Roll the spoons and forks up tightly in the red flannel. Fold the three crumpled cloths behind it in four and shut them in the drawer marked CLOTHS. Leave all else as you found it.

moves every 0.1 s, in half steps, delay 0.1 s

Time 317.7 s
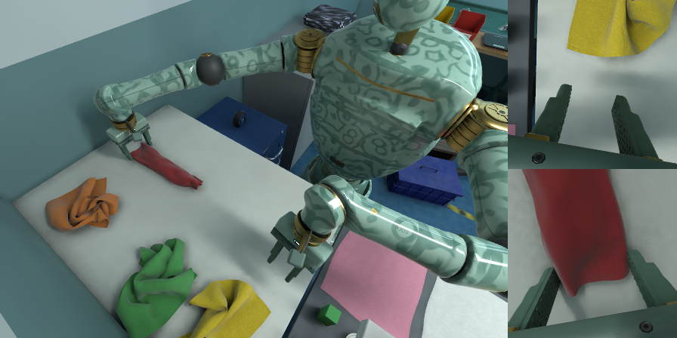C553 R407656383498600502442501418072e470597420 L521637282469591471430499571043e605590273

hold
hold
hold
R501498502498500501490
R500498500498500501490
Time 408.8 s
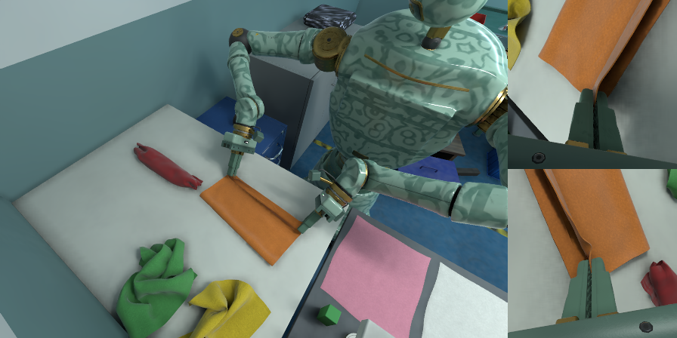C553 R488653357476568431436435459002e493597466 L539654312439567458526567569002e620581293

hold
R501498502500500500510 L503498500500500500510
R501498502500500500505 L502498499500500500505
L500498500498500501510
R500498500501500502508
R502494503500500500515 L505494504500500500506
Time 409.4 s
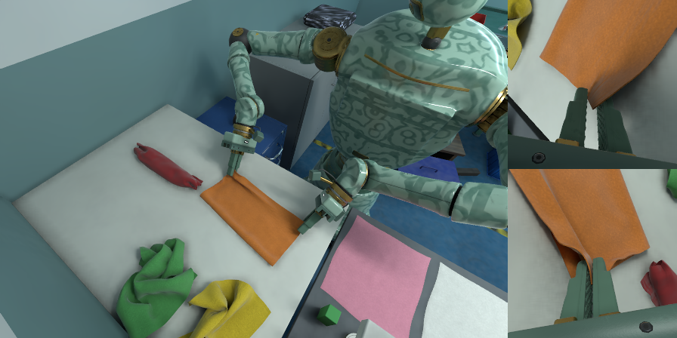C553 R488653358475568431436435459006e493597466 L539653312439567458526568569012e620581293

R506488511 L512488509
R509482521500500500504 L518482514500500500505
R510476530 L525478519
R506472531504500499504 L528472516503502498504
R504468528512498499500 L527468512508504494500
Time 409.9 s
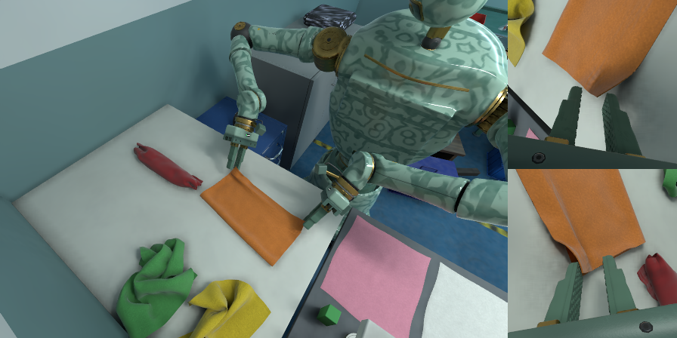C553 R490649363475568431436435459027e495593470 L543650315439567458526567569027e621579293

R502466522518494497500 L521468507513504490500
R499470518519494495500 L517472502513506487500
R497476512518494497503 L514476502511506489503
R498482507515496496500 L508482501511504491500
R500488503510498497500 L504488499
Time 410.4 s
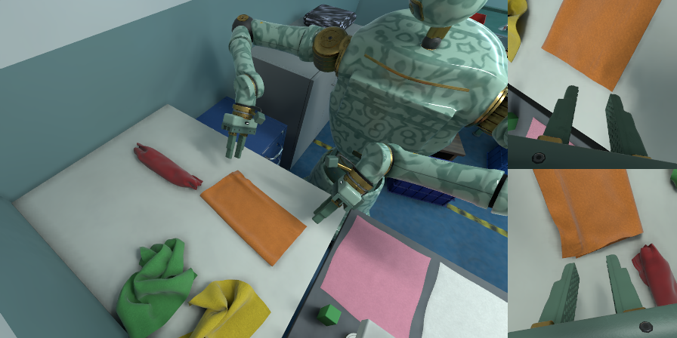C553 R489641367480578441436444447030e496589472 L548642317443576468535557574030e628571291

R498494501 L502494499503502498500
hold
R500498500
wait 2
R501500502 L501500502e498492504
R501502502 Le496494505
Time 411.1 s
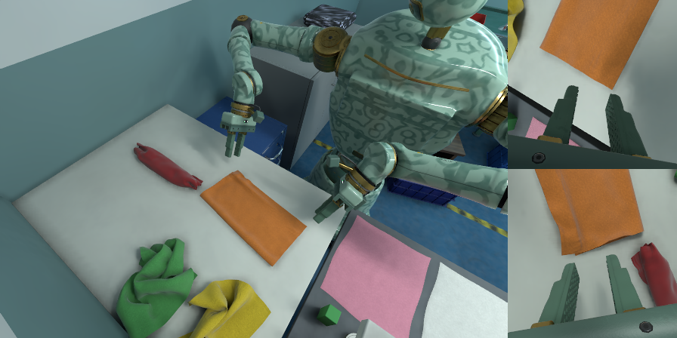C553 R489640367481580443436446445030e495589471 L548641316444578471537555575030e629569290

Re502488499 L500500500e499494506
Re500484497 Le499494506
Re500480497 Le501492507
Re502482496 Le502494509
Re503478498 L501500502e501490512
